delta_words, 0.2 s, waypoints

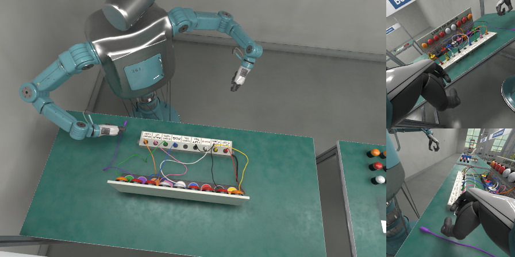R -363 1177 540, 14 83 53, 97 0 -24, 10, tips 17 29 107, 17 65 108, 6 43 74. L 253 1104 766, -25 97 5, 18 0 98, 10, tips 18 -29 106, 18 -65 107, 6 -44 74. Base. Camera 1293, 3 91 41, 100 -3 0

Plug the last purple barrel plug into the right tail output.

R left 10 down 44 away 20 tipaway 3 cw 1 tipright 1 close 1t500500500i500500500m500500500 L right 0 tipaway 0 close 1t500500499i500500500m500500500 B500500500
